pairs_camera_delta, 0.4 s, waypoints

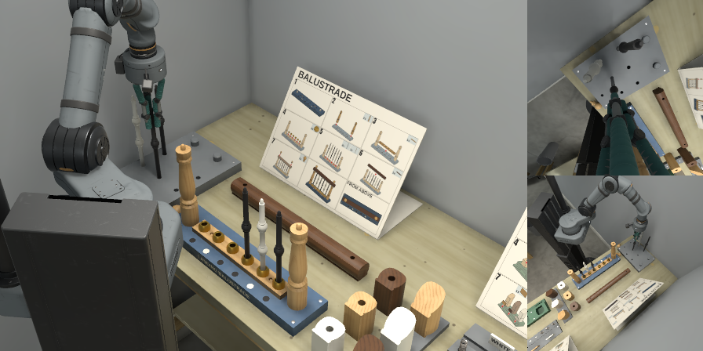R -284 -137 1795, 0 78 62, 60 -50 63, 11. Base. Camera 2083, -1 -78 -63

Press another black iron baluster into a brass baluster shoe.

position x=+0 y=-14 z=-11 rotation rx=+0.1 ry=+0.0 rz=-0.1 grip=-10 | base forward=+0 left=+0 turn_left=+0.0
